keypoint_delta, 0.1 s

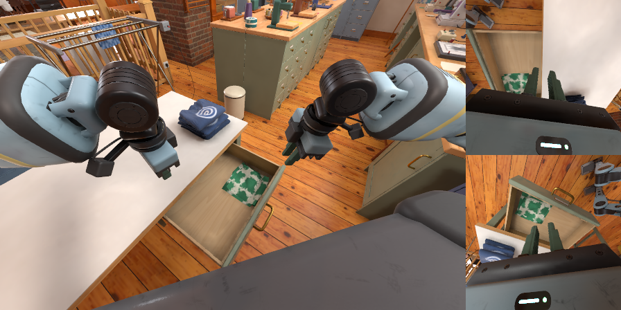R 151 341 280, -18 98 9, 6 10 -99, 20. L -170 325 225, -14 98 11, -68 -17 71, 20. Base. Head -15 50. Camera 1315, 0 77 64, 100 0 0

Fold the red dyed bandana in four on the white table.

R500500500 L500500500 B501502504
